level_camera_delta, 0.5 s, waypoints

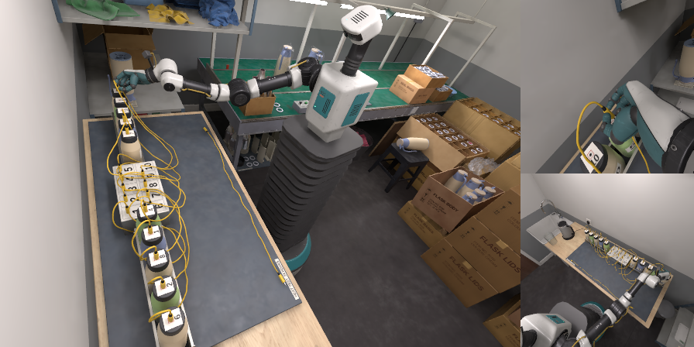R -465 624 1014, -53 56 -64, -77 0 64, 0, tips 17 36 106, 18 58 108, 6 45 63, -10 43 56, -22 42 51. Base. Camera 870, 15 68 71, 98 -21 0

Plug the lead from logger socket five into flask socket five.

R498509496476500517500t501506497i501493497m500499500r500500500l501499501 B500500500
